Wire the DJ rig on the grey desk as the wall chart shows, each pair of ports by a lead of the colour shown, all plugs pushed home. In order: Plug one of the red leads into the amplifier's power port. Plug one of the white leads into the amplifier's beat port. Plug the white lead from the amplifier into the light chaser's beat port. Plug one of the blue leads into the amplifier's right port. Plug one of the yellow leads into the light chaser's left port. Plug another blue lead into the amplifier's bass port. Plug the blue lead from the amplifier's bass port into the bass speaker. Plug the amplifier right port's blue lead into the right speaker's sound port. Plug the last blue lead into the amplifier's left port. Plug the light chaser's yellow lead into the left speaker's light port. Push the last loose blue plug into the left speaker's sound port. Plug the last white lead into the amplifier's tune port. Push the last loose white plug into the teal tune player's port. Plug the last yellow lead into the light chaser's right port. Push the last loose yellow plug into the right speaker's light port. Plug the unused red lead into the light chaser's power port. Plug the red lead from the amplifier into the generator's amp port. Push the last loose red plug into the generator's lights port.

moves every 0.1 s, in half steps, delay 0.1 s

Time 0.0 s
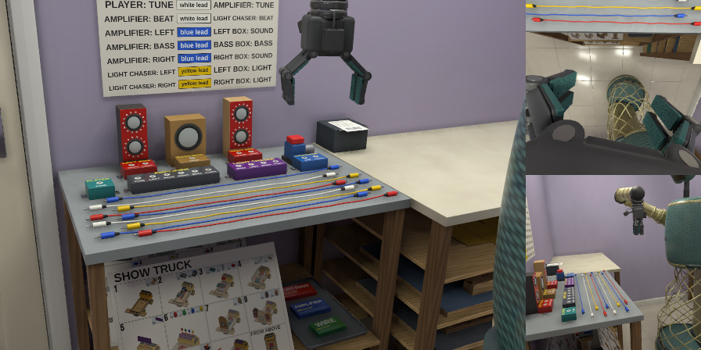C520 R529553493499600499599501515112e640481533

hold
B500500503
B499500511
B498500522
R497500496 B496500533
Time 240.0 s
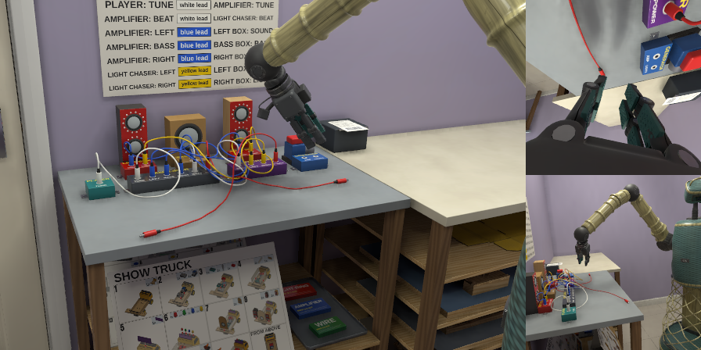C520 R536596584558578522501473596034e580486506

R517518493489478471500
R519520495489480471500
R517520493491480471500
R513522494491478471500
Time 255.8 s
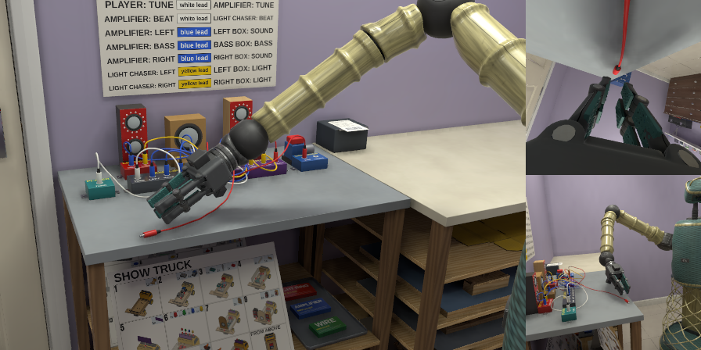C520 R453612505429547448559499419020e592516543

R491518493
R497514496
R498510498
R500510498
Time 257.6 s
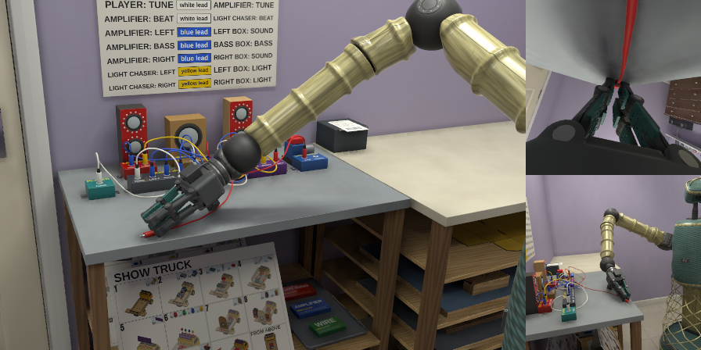C520 R451619504429547448559499419010e588521544

hold
R504484501
R509464507
R514442512506498497500
R519428517511494496500
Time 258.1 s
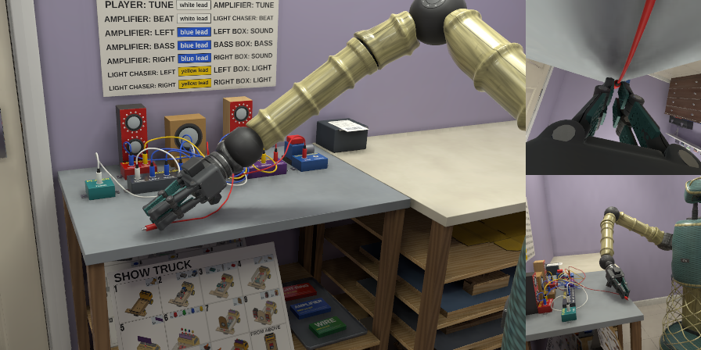C520 R452614505429547448559499419010e590519544

R523414525517488495500
R528406532525484494500
R531402537529482491500
R533406537531480491500
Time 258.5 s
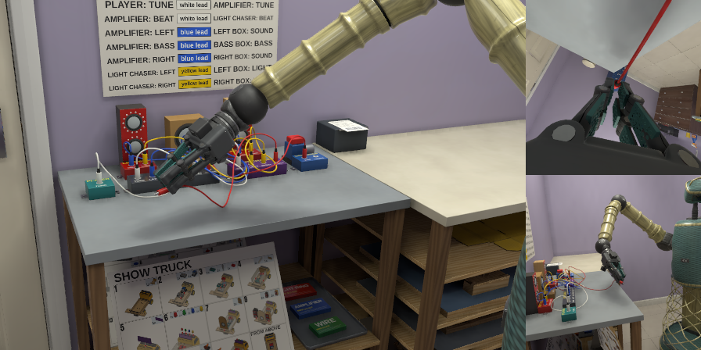C520 R458595511435557449566509426010e593498531

R543426547531480491500
R553450560531480491500
R561472569531480491500
R563488570531480491500
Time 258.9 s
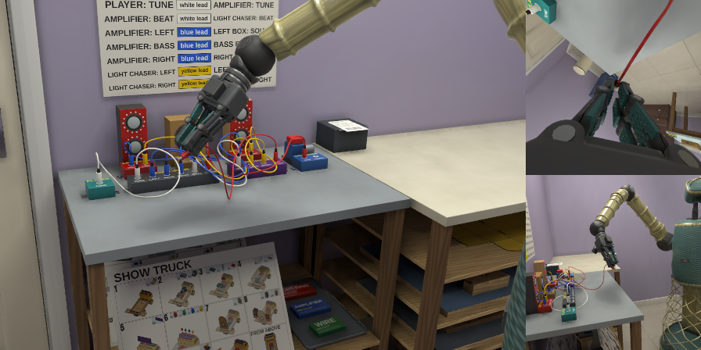C520 R468581522446571455577520440010e597482516

R565494570531480491500
R565496572531480491500
R567496572531480491500
R567498572531480489500
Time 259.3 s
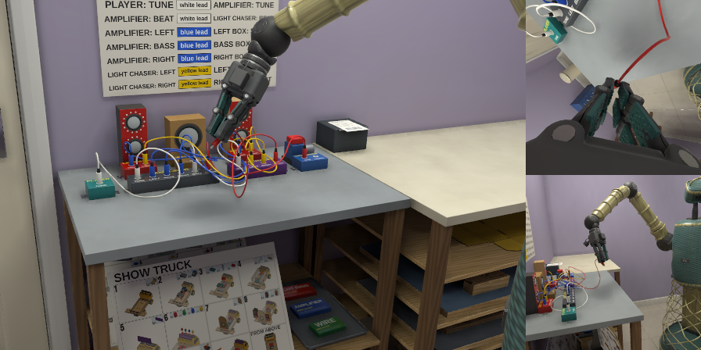C520 R482580537456583465586527457010e602477511

R567498572531480491500
R567498572533480490500
R569500571533480490500
R569498569531480491500
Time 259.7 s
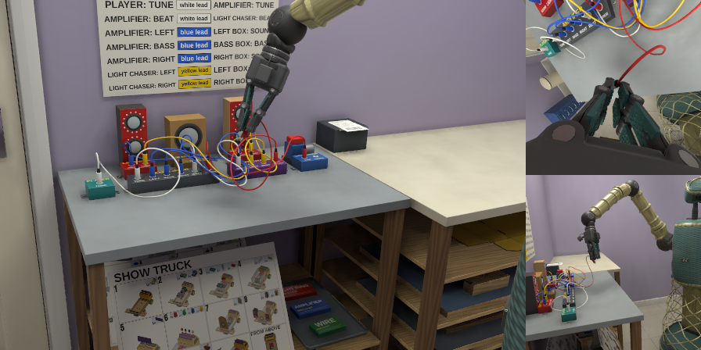C520 R496580553466592479593530477010e606473508

R571500571531482491500e523486490
R569500571531482491500e520486488
R569500569531480491500e518488487
R569500569532480488500e518488487
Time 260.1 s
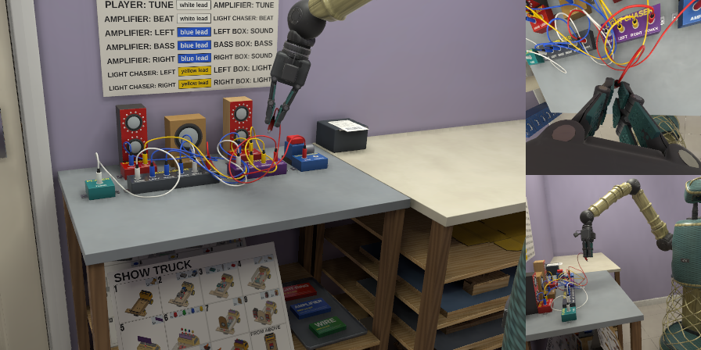C520 R511580569473596496596527497010e611470506

R571500571533480490500e518488487
R571500571531480491500e518488489
R571502571531480491500
R571502571531480491500
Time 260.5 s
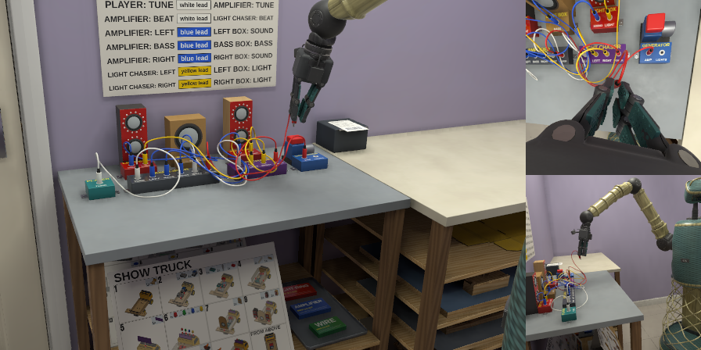C520 R526581584478596514596520517010e617467504

R571504571531480491500
R567508570531482491500
R550530564529482493500
R532552557527484493500
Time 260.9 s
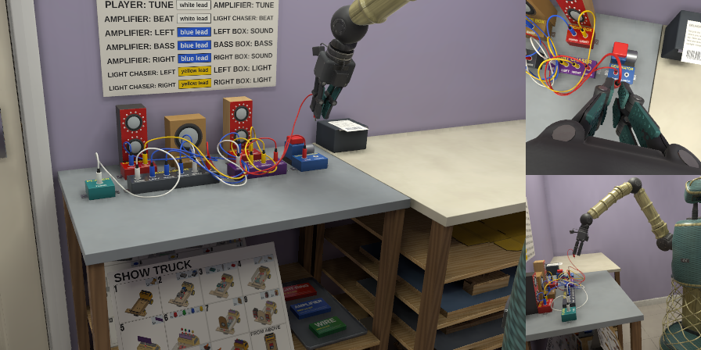C520 R541583599480593532594509534010e621466503

R514560546519488495500
R502558532511494496500
R496548523508498499500
R495536519504498499500
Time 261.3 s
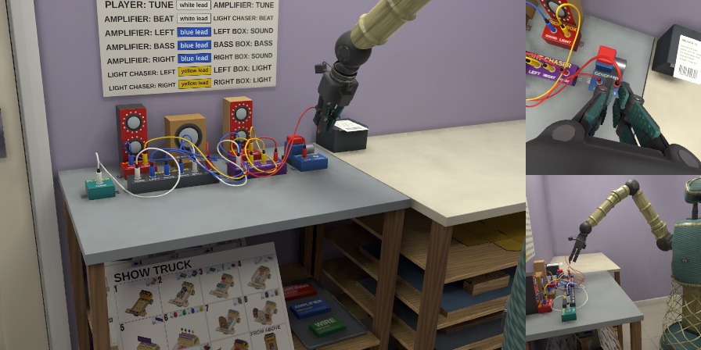C520 R543595609480589541591501541010e614470507

R498520511
R500506502
hold
R497498496
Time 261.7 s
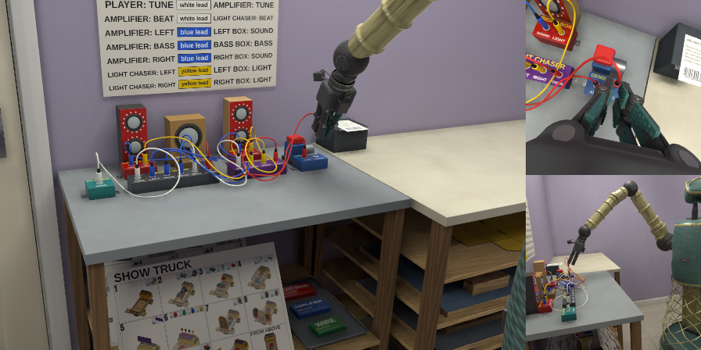C520 R543599611480589542591501542010e611473510

hold
hold
hold
hold
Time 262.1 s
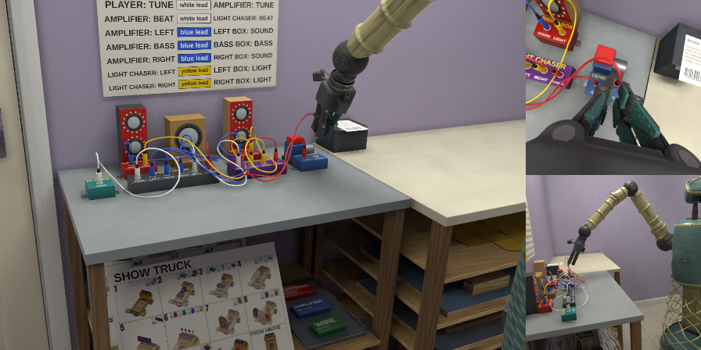C520 R543599611480589542591501542010e611473510

R500516498
R500536500
R500546500
R502542500502500498500
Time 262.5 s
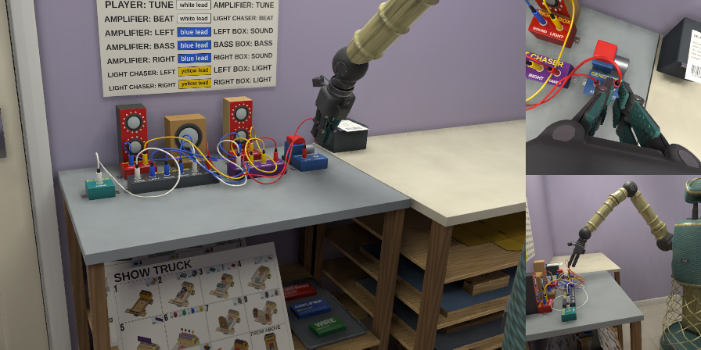C520 R543604611480589542591501542010e609474511

R502530500
R500522498
R500516500
R498512498
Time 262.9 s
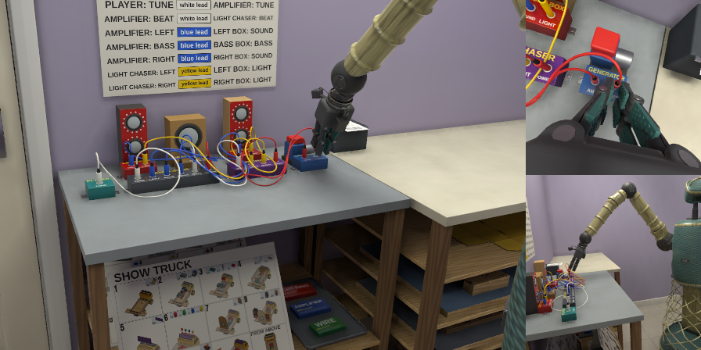C520 R543611611481588542591500542010e604477513

R498508498
R498508498
hold
hold
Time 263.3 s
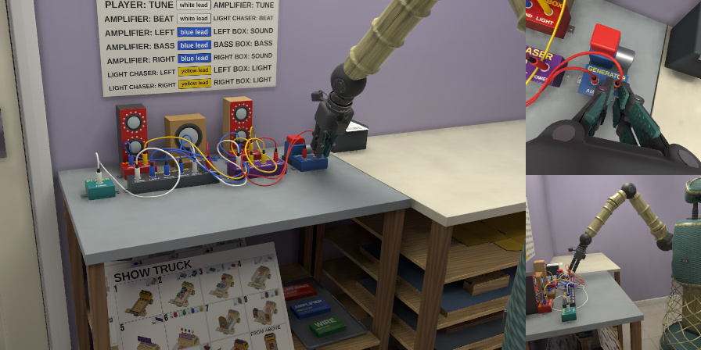C520 R543612611481588543591499542010e603478513

hold
hold
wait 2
R498506498
R498510498
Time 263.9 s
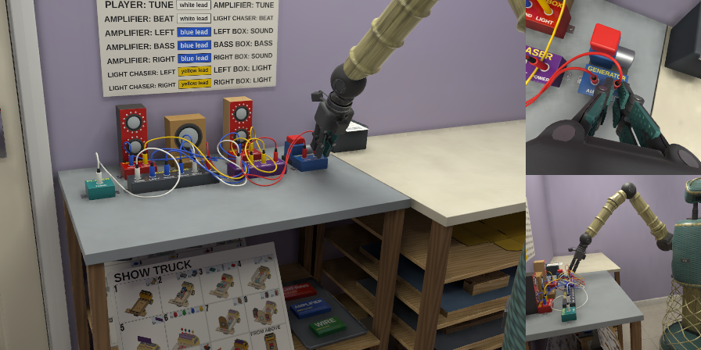C520 R543612611481588543591499542010e603478513

R498520498500500498500
R498528498
R500526498
R502516500496500499500
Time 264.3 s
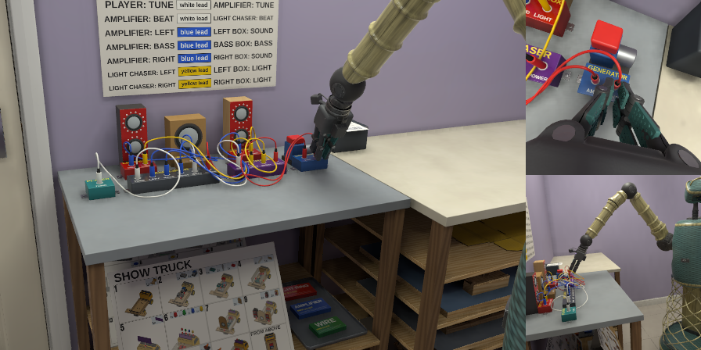C520 R543614610481587545591498542011e600479512

R500506500
R500496500
R502494500
hold
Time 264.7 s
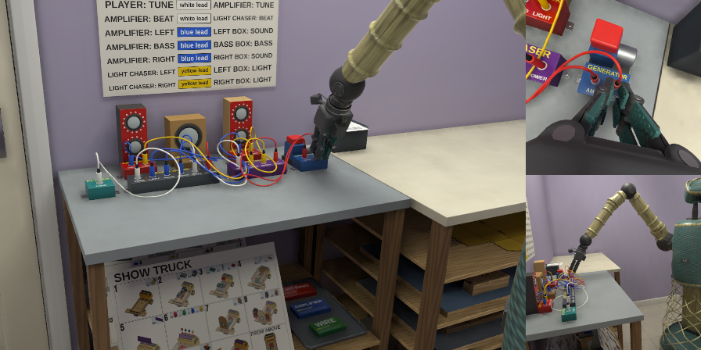C520 R543614610482589543591499542011e601479513

hold
R500496500502500500513
hold
hold
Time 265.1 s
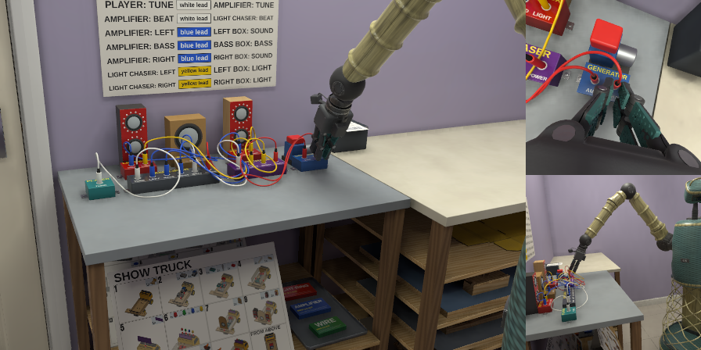C520 R543614611481588543591499542019e602479513

R500498498500500500500
R503488493
R505468483e522480484
R509446472
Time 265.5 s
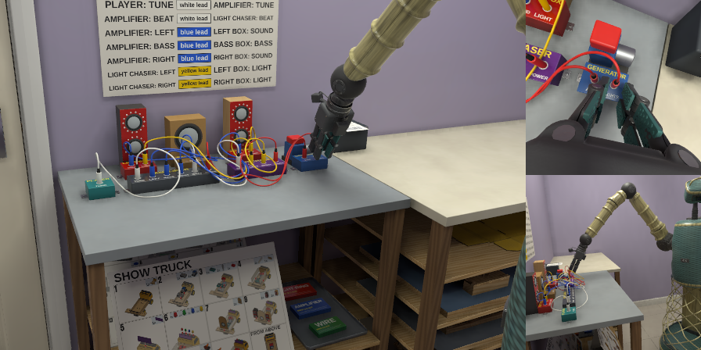C520 R543612610481588543591499542024e602478513

R514428463
R517414458500500500540
R520408452500500500540
R525414445500500498540
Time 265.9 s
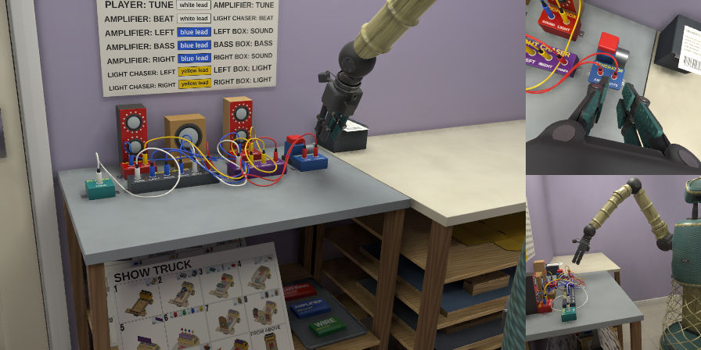C520 R547596602481588543591499542030e611469503

R531426432498502498540
R534442427498502500537
R535458431
R530470440
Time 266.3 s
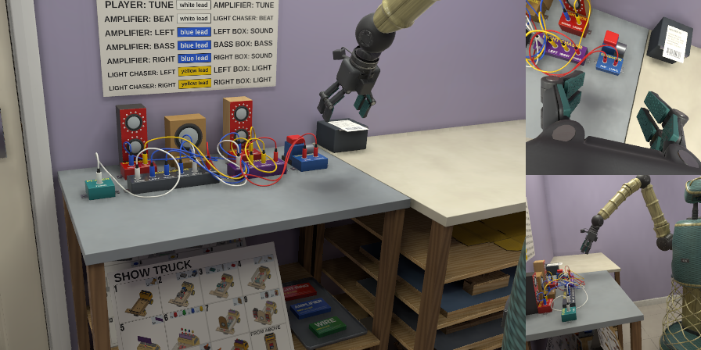C520 R553581587481588543591499542100e622458487

R522476450
R514484465
R507494485
hold
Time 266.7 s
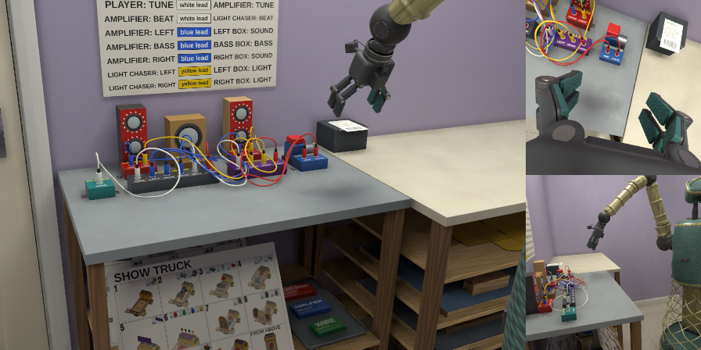C520 R558576578481588543591499542100e628454476

hold
hold
R497498496
hold
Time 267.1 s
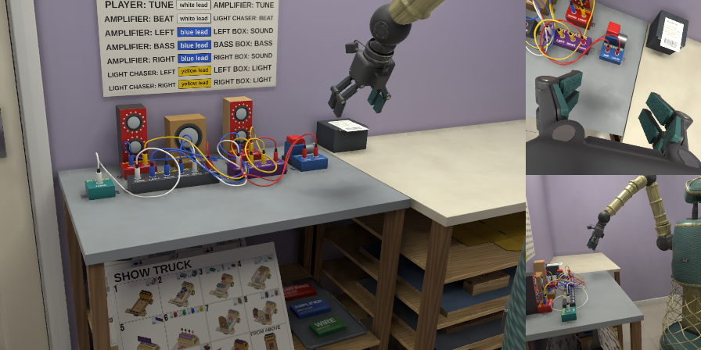C520 R558576578481588543591499542100e628454476

R495498497
hold
hold
hold
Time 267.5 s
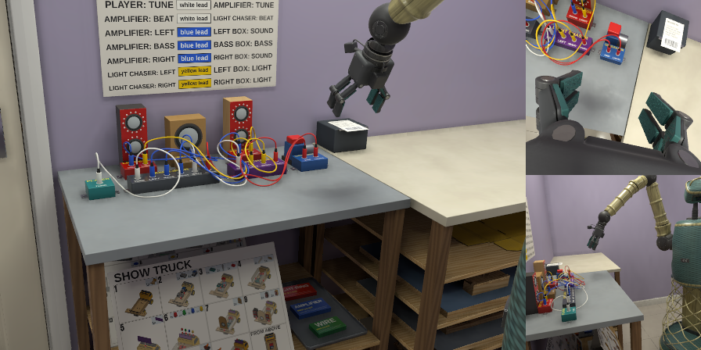C520 R557576578481589543591499542100e628454476

hold
hold
hold
hold
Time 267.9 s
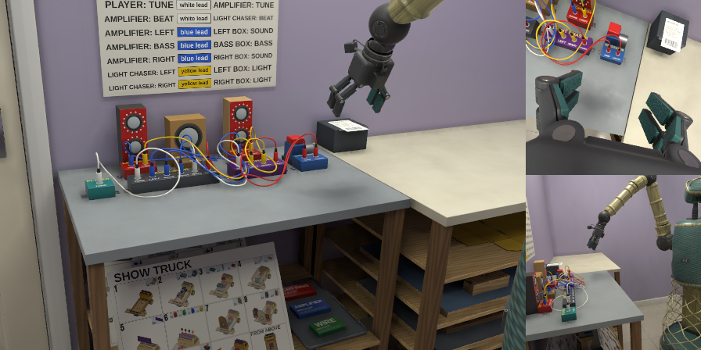C520 R557576578481589543591499542100e628454476

hold
hold
hold
hold
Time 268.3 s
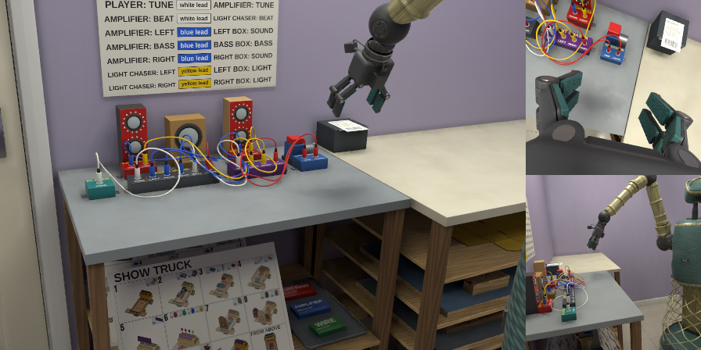C520 R557576578481589543591499542100e628454476

done
